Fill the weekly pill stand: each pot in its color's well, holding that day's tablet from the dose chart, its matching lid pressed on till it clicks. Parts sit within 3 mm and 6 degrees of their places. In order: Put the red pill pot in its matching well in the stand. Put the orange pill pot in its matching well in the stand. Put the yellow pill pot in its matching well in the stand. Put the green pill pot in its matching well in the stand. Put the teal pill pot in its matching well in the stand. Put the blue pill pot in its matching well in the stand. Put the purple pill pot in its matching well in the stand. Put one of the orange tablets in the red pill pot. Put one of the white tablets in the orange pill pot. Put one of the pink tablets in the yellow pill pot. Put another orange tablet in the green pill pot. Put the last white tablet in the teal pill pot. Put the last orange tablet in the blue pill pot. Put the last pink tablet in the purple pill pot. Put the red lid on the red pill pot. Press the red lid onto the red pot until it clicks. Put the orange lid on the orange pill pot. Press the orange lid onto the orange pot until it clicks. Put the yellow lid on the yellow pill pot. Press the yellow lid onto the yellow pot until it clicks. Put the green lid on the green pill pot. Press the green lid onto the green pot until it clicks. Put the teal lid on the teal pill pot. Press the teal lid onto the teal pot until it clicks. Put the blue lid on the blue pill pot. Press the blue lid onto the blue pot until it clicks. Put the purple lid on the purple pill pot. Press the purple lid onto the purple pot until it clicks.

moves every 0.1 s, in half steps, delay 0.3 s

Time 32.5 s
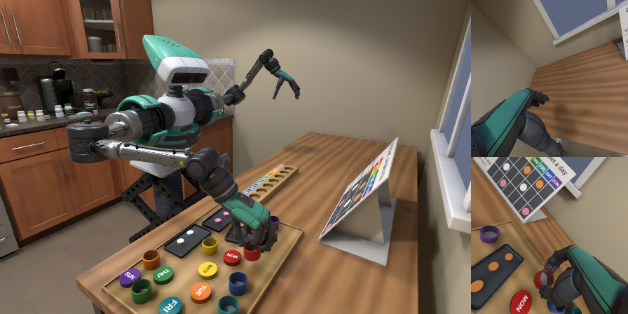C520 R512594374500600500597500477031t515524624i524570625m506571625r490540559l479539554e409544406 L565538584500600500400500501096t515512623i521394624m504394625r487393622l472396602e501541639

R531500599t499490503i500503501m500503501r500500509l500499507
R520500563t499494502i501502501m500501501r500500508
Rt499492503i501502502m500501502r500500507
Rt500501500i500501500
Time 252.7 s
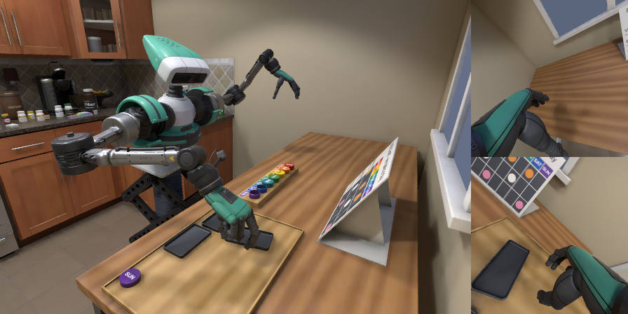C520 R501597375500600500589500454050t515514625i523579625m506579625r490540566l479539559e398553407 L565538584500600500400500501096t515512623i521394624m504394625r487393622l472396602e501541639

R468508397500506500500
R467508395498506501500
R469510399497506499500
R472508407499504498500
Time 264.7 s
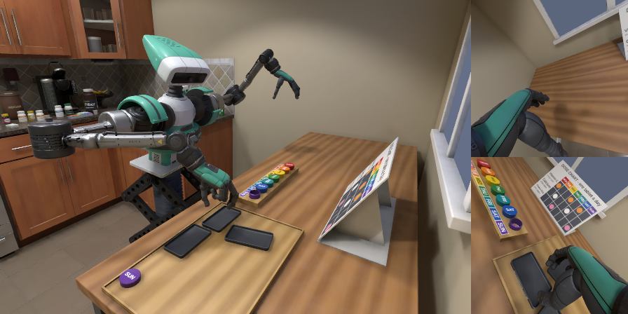C520 R487596415500600500600500494050t515514624i523579625m507580625r490540566l478539559e380544413 L565538584500600500400500501096t515512623i521394624m504394625r487393622l472396602e501541640

R431508413501474502500
R431508413500474500500
R431508413498474501500
R431510413498474501500
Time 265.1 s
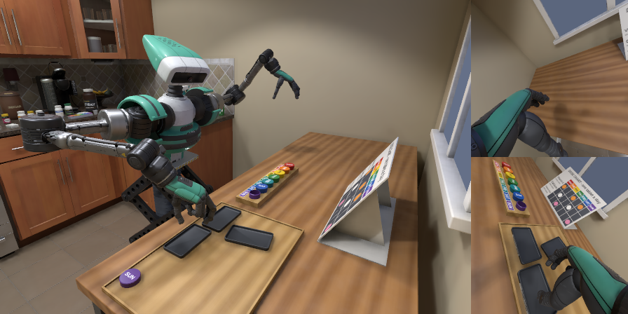C520 R471597396500600500599500512050t515514624i523579625m507580625r490540566l478539559e370542419 L565538584500600500400500501096t515512623i521394624m504394625r487393622l472396602e500541640

R434510414500474500500
R435510416500474500500
R438508421498474501500
R451508437498474501500
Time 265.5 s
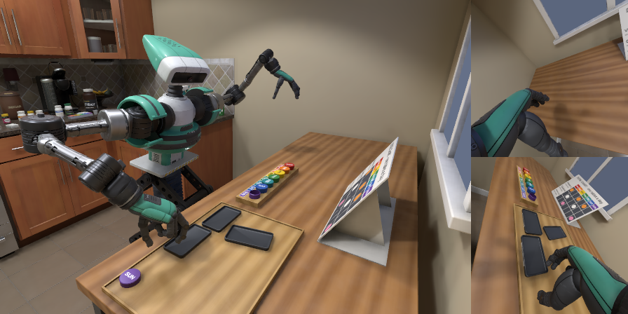C520 R456599377500600500595500531050t515514624i523579625m507580625r490540566l478539559e370543420 L565538584500600500400500501096t515512623i521394624m504394625r487393622l472396602e500541640

R466506457498476501500
R483502477499486503500
hold
hold
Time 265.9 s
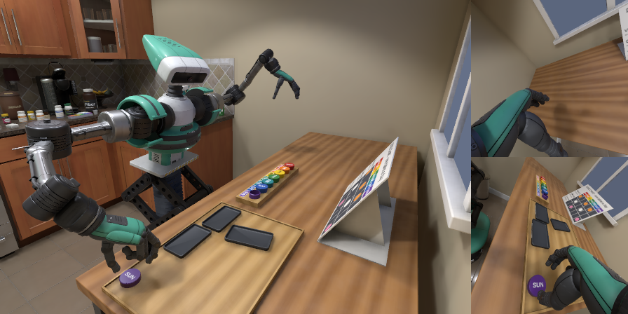C520 R443601361501600500587499549050t515514624i523579625m507580625r490540566l478539559e377545415 L565538584500600500400500501096t515512623i521394624m504394625r487393622l472396602e500541640

hold
R498500501
hold
hold
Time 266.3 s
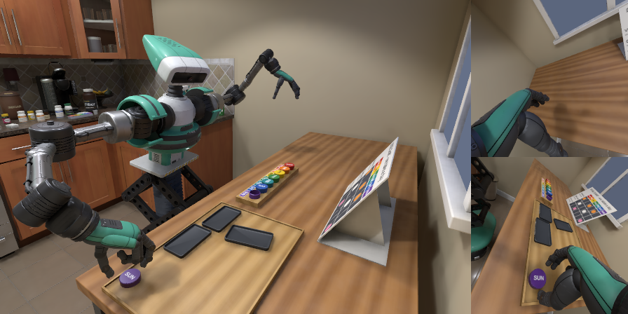C520 R442601360500600500585500552050t515514624i523579625m507580625r490540566l478539559e380546413 L565538584500600500400500501096t515512623i521394624m504394625r487393622l472396602e500541640

hold
R500514507
R499530513
R496536509
R497532502t500504500i500497500m500497500
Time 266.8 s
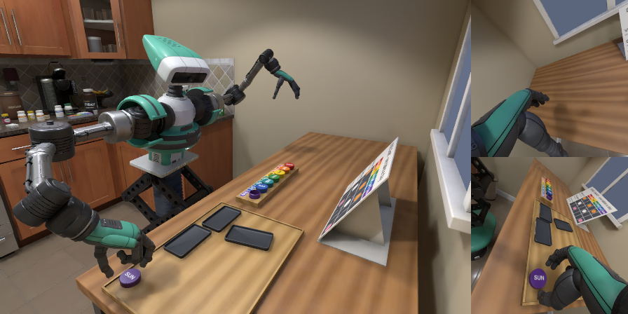C520 R442601360499600500585500552050t515514624i523579625m507580625r490540566l478539559e380546413 L565538584500600500400500501096t515512623i521394624m504394625r487393622l472396602e501541640

R500522500t500509500i500492500m500492500
R500514500t500513500i500488500m500488500
R500508500t500502500i500499500m500499500
Rt501507499i500499499m500499499r500500499l501500499
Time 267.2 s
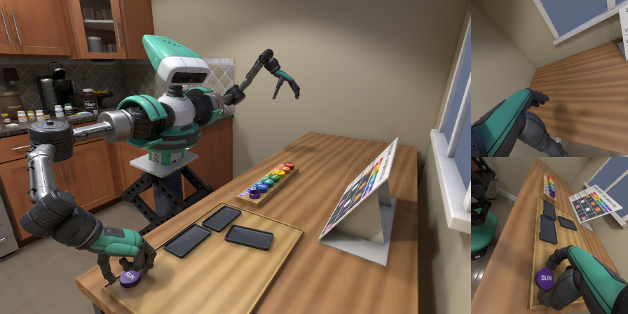C520 R441608361499600500585501552049t515515624i523579625m507579625r490540566l478539559e379546414 L565538584500600500400500501096t515512623i521394624m504394625r487393622l472396602e501541640

Rt501513497i499497499m499497498r500500497l501500497
Rt501514497i499494499m499495498
R500500500t501515497i499493499m500493498r500500497
R501478502i499492499r500500497l501501498
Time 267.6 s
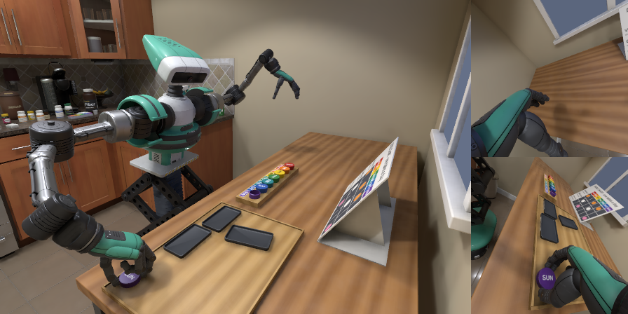C520 R442609361500600500585501552040t515519624i524574625m507575625r490540565l479539559e379546414 L565538584500600500400500501096t515512623i521394624m504394625r487393622l472396602e500541640

R506452506500502500500l501501498
R520436525500506500500t501509499i500494499m500495499r500500497l500501498
R536436546500508500500r500500497l500500498
R554456563500510500500l500500498e475496516
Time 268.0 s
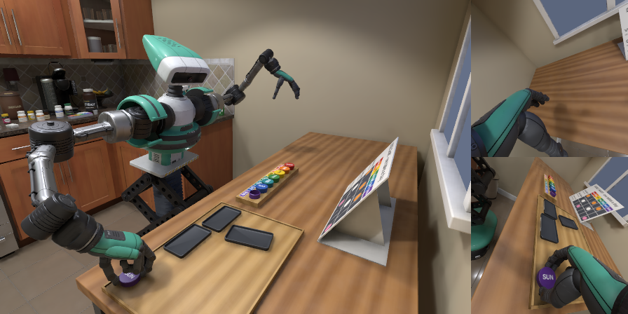C520 R442608361499600500585501552038t515521624i523574625m506574625r490540562l479539556e379546414 L565538584500600500400500501096t515512623i521394624m504394625r487393622l472396602e500541640

R565480573500512500500i499495499r500501497l500501498e480500513
R569492577502514499500e485500510
R569496580502516499500t501512498l500501499
R566500579500518500500t501514497i499494499m500495499r500501499l500501499
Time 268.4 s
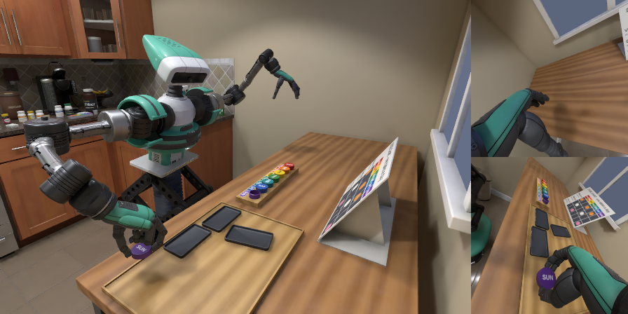C520 R451595372499600499589501546039t515520624i524573625m507574625r490540559l479540553e373544417 L565538584500600500400500501096t515512623i521394624m504394625r487393622l472396602e501541639

R568502578500520500500t501515497i499493499m500494499
R571502578502520499500r500502499
R569502580501520497500
R568504578499520498500
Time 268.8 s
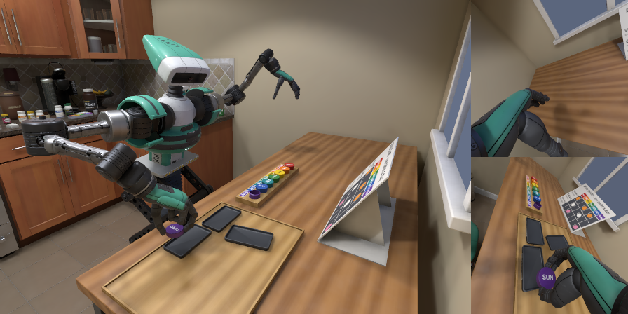C520 R465595387499600500593501536039t515520624i523573625m507574625r490541557l478541551e372544418 L565538584500600500400500501096t515512623i521394624m504394625r487393622l472396602e501541639

R568502578500520500500
R568504578502520499500
R569504577501520497500
R568506578499518498500
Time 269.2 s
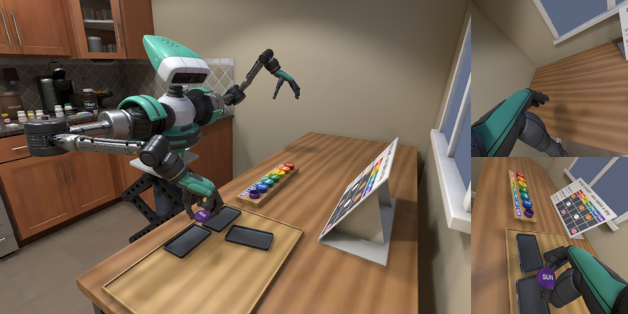C520 R480595404500600500598501522038t515521624i523574625m507574625r490543556l478542551e376544416 L565538584500600500400500501096t515512623i521394624m504394625r487393622l472396602e501541639

R568506578500518500500
R568504578500516500500
R568504578500514500500e591524483
R567506576501512497500
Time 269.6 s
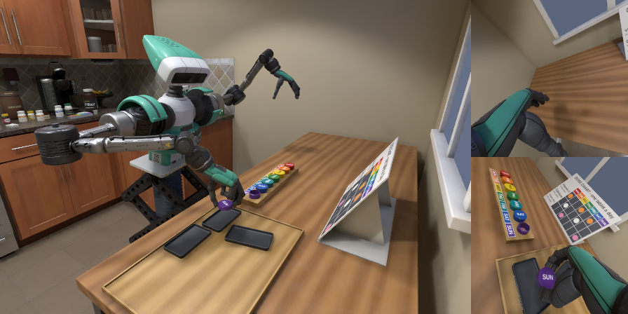C520 R495596421500600500600500508038t515521624i523574625m507574625r490543556l478542551e388548410 L565538584500600500400500501096t515512623i521394624m504394625r487393622l472396602e501541639

R562504569501510497500t501512498
R548504555500506500500t501514497
R533502538500504500500t501509498i500495499m500495499
R514500519
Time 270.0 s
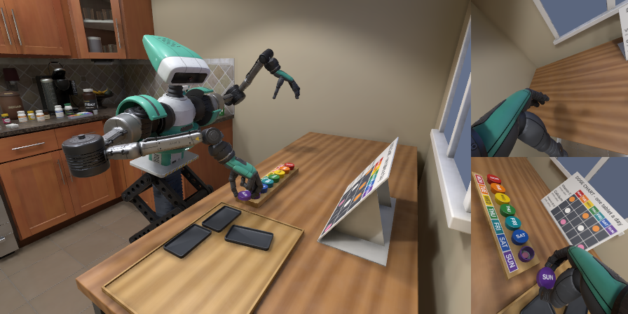C520 R510598438500600500600500498038t515521624i523574625m507574625r490543556l478542551e407554406 L565538584500600500400500501096t515512623i521394624m504394625r487393622l472396602e501541639

R503500505
hold
hold
hold
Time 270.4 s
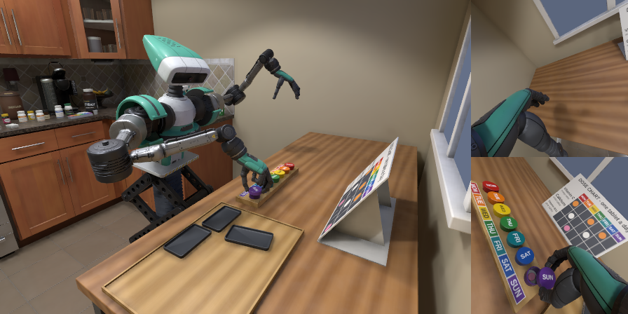C520 R518598447500600500600500494039t515520624i524574625m507574625r490543556l478542551e419557407 L565538584500600500400500501096t515512623i521394624m504394625r487393622l472396602e501541639

hold
hold
R498504520
R498510539
R499512529
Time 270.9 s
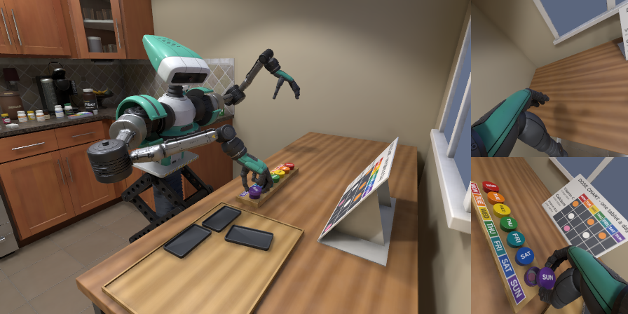C520 R518598447500600500600500494039t515520624i524573625m507574625r490543556l478542551e419557407 L565538584500600500400500501096t515512623i521394624m504394625r487393622l472396602e501541640

R499510510
R498510501
R500508500
R500508500
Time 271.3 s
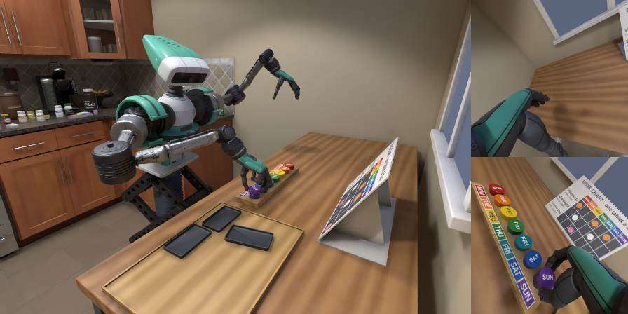C520 R518600452500600500600500494039t515520624i524573625m507574625r490543556l478542551e422559407 L565538584500600500400500501096t515512623i521394624m504394625r487393622l472396602e501541640

R500506500t501508499i499496499m500497499
Rt500503500i500499500m500499500
Rt500499500i500501500m500501500
Rt500499500i500501500m500501500
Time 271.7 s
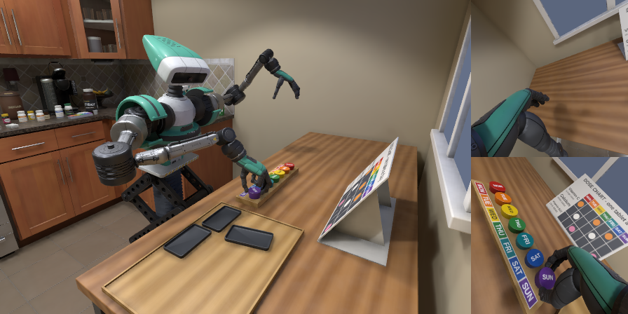C520 R518602452500600500600500494039t515520624i524573625m507574625r490543556l478542551e422560407 L565538584500600500400500501096t515512623i521394624m504394625r487393622l472396602e501541639

Rt500498500i500502500m500502500
Rt500498500i500503500m500503500
Rt500498500
Rt500498500m500502500r500499502l500499501
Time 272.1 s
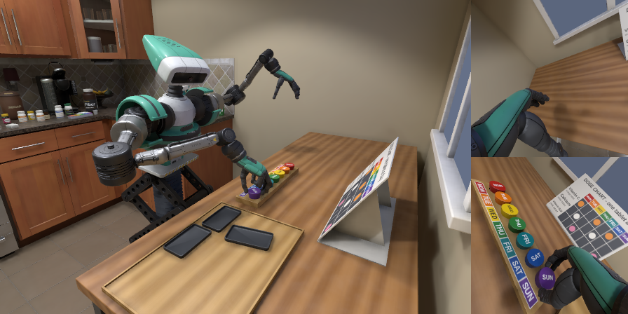C520 R518603452500600500600500494042t515518624i524575625m507575625r490543556l478542551e422560407 L565538584500600500400500501096t515512623i521394624m504394625r487393622l472396602e501541640

Rr500498506l501498505
Rr500499505l500499504
Rr500499503l501499506
Rr500500502l500499504
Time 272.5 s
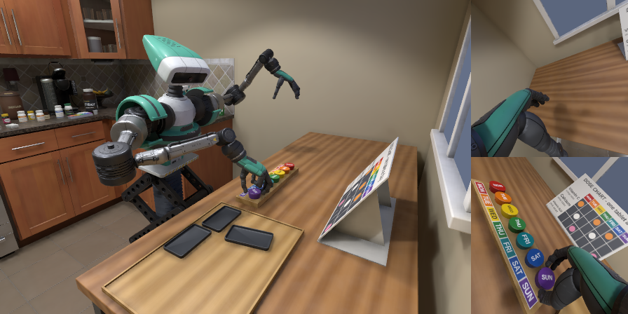C520 R518603452500600500600500494047t515516624i524578625m507578626r490542557l478541552e422560407 L565538584500600500400500501096t515512623i521394624m504394625r487393622l472396602e501541640

Ri500501500
R500498500r500500502
R500486500r500500502l501500501
R500474500t500503500i500497500m500497500r500499503
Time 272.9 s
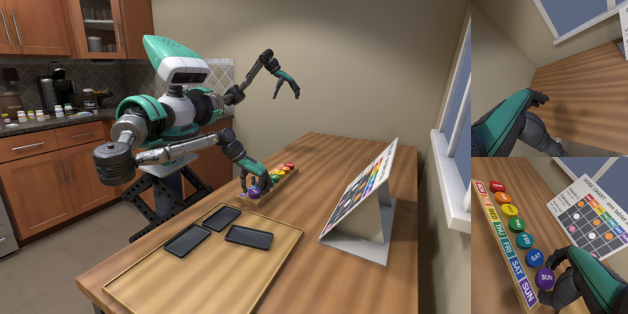C520 R518603452500600500600500494047t515516624i524578625m507578626r490541562l479539558e422560407 L565538584500600500400500501096t515512623i521394624m504394625r487393622l472396602e501541640

R498478501t500508500i500492500m500491500
Rt500512500i500488500m500488500
R497498499t500511500i500488500m500488500
Rt500505500i500495500m500494500
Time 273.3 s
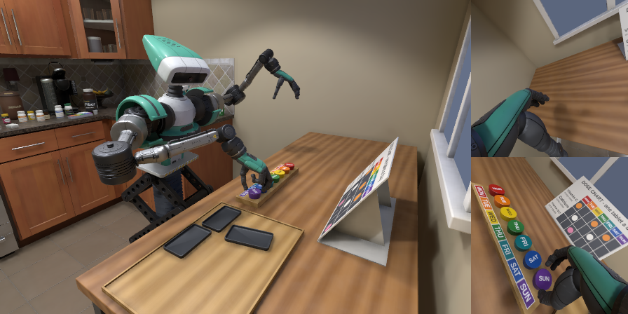C520 R518599452500600500600500494045t515517624i524577625m507577626r491540565l479539559e422559407 L565538584500600500400500501096t515512623i521394624m504394625r487393622l472396602e501541640

Rt500503500i500496500m500497500
Rm500498499
R500500500t501511497i499494498m499493497r499501499l500500499
R500502500t500501500i500499500m500499500r499500500l500500501
